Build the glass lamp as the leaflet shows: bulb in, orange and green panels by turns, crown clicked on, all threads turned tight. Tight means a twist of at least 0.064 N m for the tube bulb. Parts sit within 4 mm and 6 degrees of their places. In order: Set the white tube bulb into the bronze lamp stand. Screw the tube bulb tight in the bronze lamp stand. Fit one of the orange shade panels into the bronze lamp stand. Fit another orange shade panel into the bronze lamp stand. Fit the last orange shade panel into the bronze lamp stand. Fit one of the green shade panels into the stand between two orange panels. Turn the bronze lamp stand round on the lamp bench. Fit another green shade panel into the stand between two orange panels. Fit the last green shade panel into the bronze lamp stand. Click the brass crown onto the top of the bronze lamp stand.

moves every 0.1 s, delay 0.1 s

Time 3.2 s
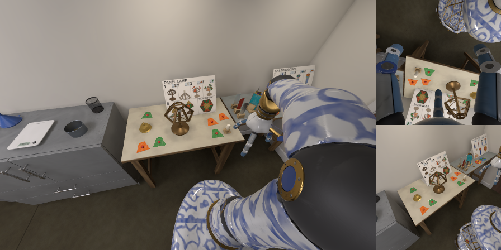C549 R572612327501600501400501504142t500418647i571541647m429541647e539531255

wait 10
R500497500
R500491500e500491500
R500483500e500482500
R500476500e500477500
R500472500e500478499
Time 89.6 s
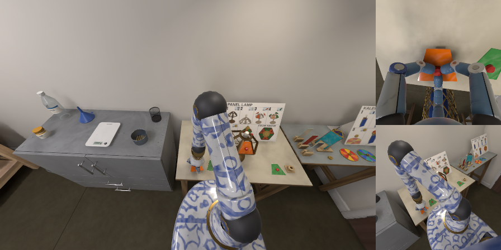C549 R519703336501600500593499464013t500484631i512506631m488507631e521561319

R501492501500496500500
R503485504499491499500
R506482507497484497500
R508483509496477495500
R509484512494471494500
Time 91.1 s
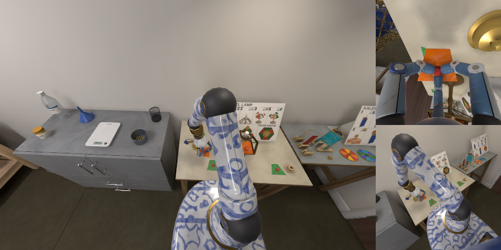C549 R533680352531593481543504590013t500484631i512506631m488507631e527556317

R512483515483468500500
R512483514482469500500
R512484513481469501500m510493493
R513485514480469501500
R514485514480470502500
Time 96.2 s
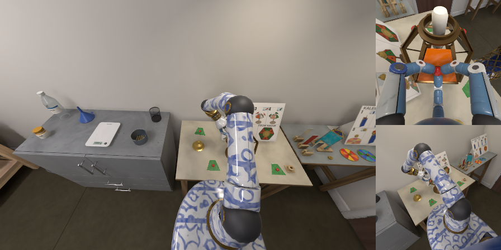C549 R577661369567561458429537440013t500484631i512507631m488506632e550574332

R500500500
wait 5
Rt500505497i494496496m507496495
Rt500501499i499499499m501499499
Rt500499500i501500500m499500500
Rt500498500i501501500m499501500
Rt500498500i502501500m498501500
Rt500497500i502501500m498501500
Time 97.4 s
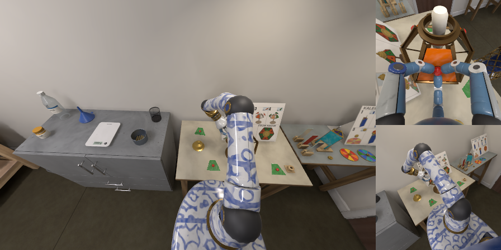C549 R577661369567561458429536440017t500482631i514507632m486507632e550574332

Rt500494501i506504500m494504500
Ri506504501
Rt500496501m494504501
Rt500497501m495503501
R499499500
R496496502t500498501m497503502
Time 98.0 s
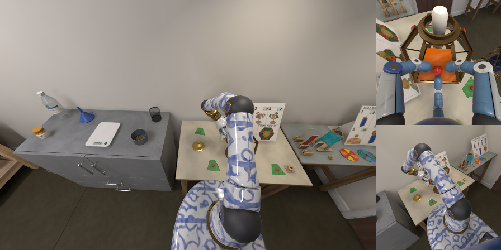C549 R577660369567561458429536440030t500476632i520511632m480511632e550574332

R492492505t500500501
R488489507t500502500m501500500
R488489507m502498499
R492493504
hold
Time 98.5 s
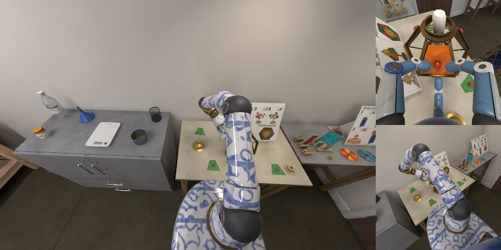C549 R572656371567561458429536440031t500477633i520511632m479512633e547574332

hold
R501500500
hold
hold
R501500500
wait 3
R499492504503502500500
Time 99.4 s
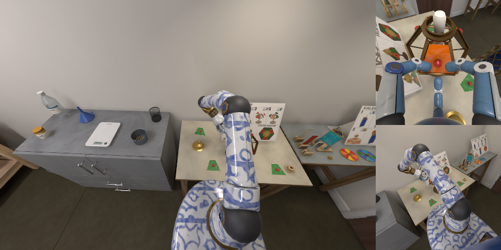C549 R572656372567561458429536440030t500477633i520511632m480511632e547574332

R500485507507506500500
R508480507513512500500
R518479505518517500500
R526478504521522499500
R531479502522526499500
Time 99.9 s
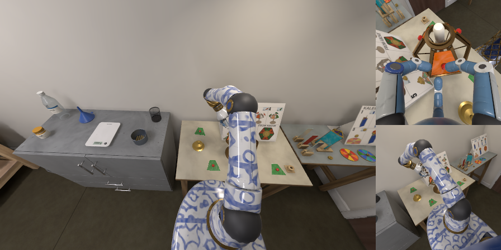C549 R578647375558571459418549469030t500477633i520511632m480511632e551567327

R535482500523528499500
R536485499522529499500
R536488497521530499500
R537492496519531498500
R537496494518531498500
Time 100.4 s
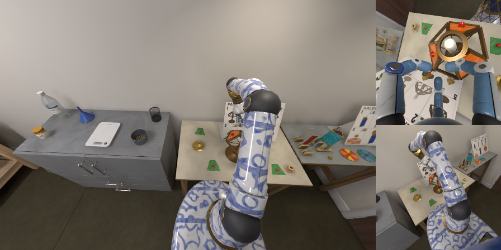C549 R597640374539585464421551534030t500477633i520511632m480511632e562561320

R536499492517532498500
R536503490517533498500
R535507488516533498500
R534512485515533498500
R533516483514534499500
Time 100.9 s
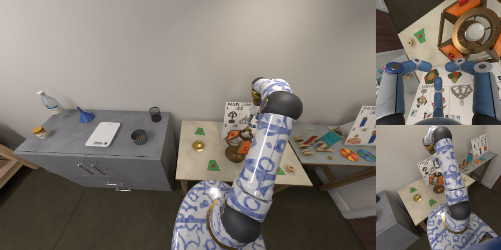C549 R615643368523593472460535585030t500477633i520511632m480511632e571558314

R532520481513535499500
R531523480512535499500
R528526478511535499500
R527529476511536499500e519502488
R527531475510536499500e520503489
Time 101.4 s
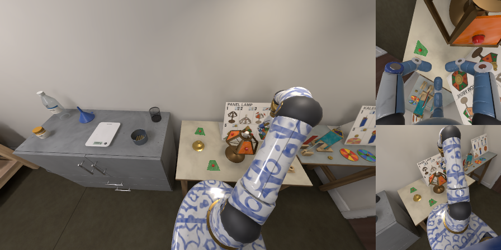C549 R630656357509598483522515596030t500477633i520511632m480511632e581559309

R526532475509536499500
R523533476508536499500
R523534476507536500500
R522534476506537500500
R521534477505537500500
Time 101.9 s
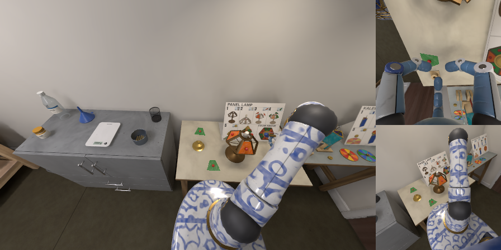C549 R642674345501600492578504563030t500477633i520511632m480511632e590564307

R520534478504537499500
R520535478504537499500
R518533480503534499500
R516532482503531499500
R512530487502526499500
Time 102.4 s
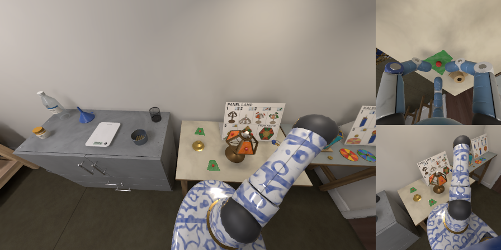C549 R652692334499600499600501504030t500477633i520511632m480511632e599574307

R509527490501521499500
R506522493501513499500
R504516496501506499500
R501509499500502499500
hold
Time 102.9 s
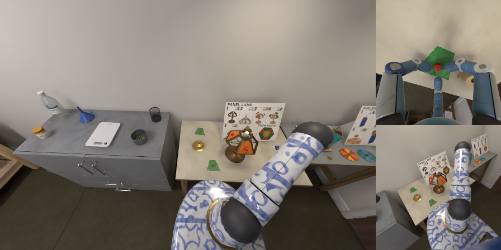C549 R655702331500600500598500482030t500477633i520511632m480511632e603581308

R499500501500500500500
R500499500
hold
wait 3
R499500500
hold
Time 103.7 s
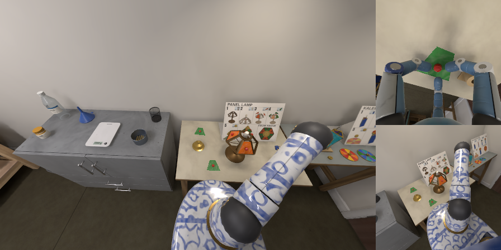C549 R655702331500600500598500482030t500477633i520511632m480511632e603581308

hold
hold
R500502498
R501504497
R501506496
R501506497
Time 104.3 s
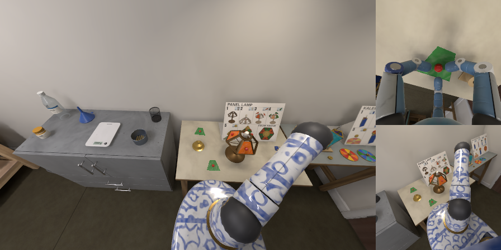C549 R655703330500600500598500482030t500477633i520511632m480511632e603582308

R500506498
R500506499
R500505499
R500504499t500502500i498499500m502499500
Rt500504500i496498500m504498500
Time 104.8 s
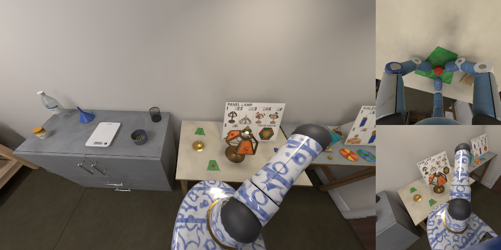C549 R655707330500600500598500482030t500477633i520511632m480511632e604584308

R500502500t500504500
Rt500504500i496498500m504498500
R500500500t500504500i496498500m504498500
Ri496498500m504498500
Rt500504500i496498500m504498500
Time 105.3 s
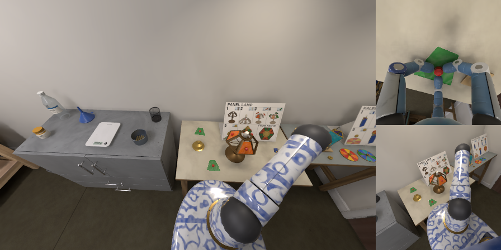C549 R655707330500600500598500482018t500483633i515509632m485508632e604584308

Rt500504500i501500500m500500501
Rt500500499i499499499m501500499
R500498500t500502497i494497496m506497496
R500494500t500506495i489494492m510494492
R500490500t500508494i487493491m512493491
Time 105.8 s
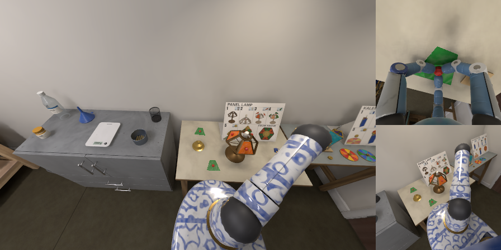C549 R655706329500600500598500482014t500485632i513507632m487507632e604583308

R500488500t500508495
R500491500i489494493
R500496500
hold
hold
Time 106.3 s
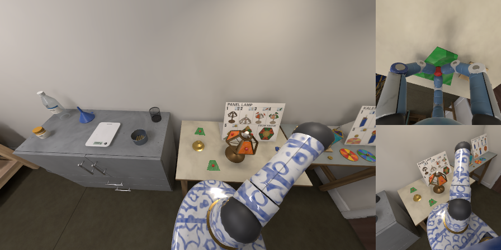C549 R655703329500600500598500482013t500485631i512507631m487507631e603581307

R498490501501498501500
R494480502503496503500
R487473504506490508500
R479470507510483514500
R473465509514477517500
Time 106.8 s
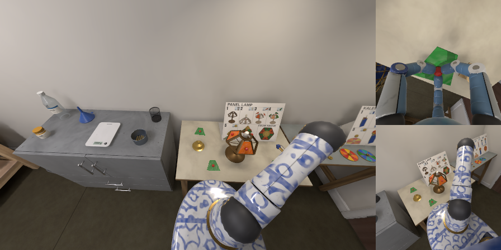C549 R650693331489599507599511497013t500486631i512507631m487507631e604574300

R469461510518474518500
R467458511521474517500
R466456512523475517500
R465457512526476516500
R466459512527477515500
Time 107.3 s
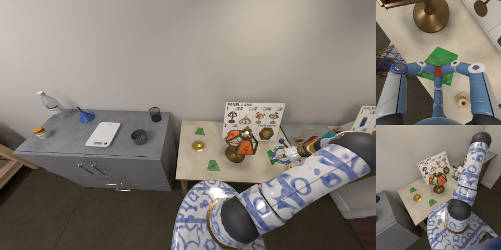C549 R632671338455584529583528548013t500486631i512507631m487507631e608567283

R466464512527479513500
R466469513525482511500
R467478514522486508500
R471487513517490505500e505504489
R478496511510494503500
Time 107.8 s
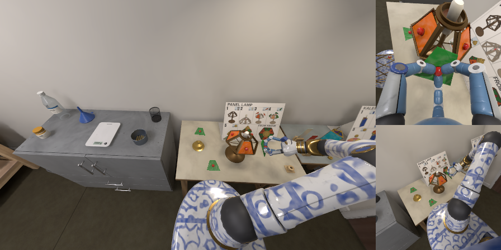C549 R614656345434562542561513578013t500486631i512507631m487507631e610567275

R485502507505498502500
R492503504
hold
hold
hold
R499500502
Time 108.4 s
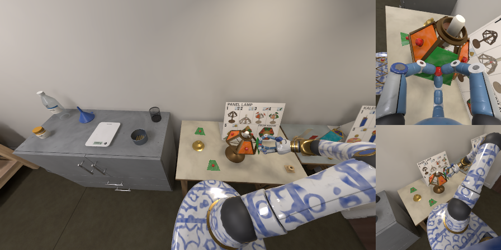C549 R610657347432559544560510580013t500486631i512507631m487507631e611567274

R497501503
R496502504
R497502504
R497501504
R497501503501500499500
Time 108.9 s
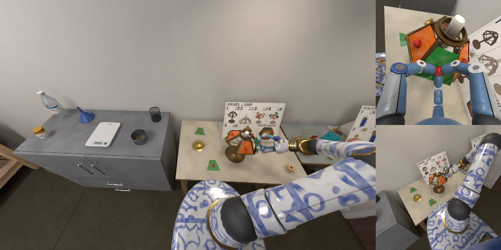C549 R609658349432559544560510580013t500486631i512507631m487507631e611568276

R497502503
R497502502
R497502502t500507496i489493492m511494493
R498502501
R498502501
